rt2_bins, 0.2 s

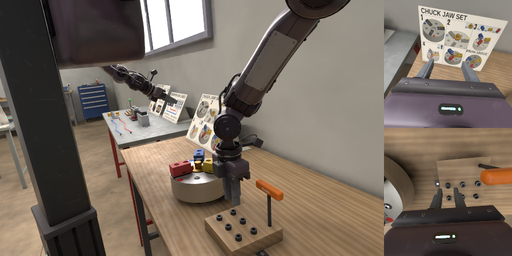R 250 -242 867, 0 0 -100, -30 -95 0, 27. L 538 375 1060, 81 -15 -57, -18 -98 0, 70. Base. Camera -198 -628 1232, 63 73 -26, 74 -67 -10

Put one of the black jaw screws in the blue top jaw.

0 129 127 128 128 128 128 192 129 127 128 128 128 128 93 128 128 128
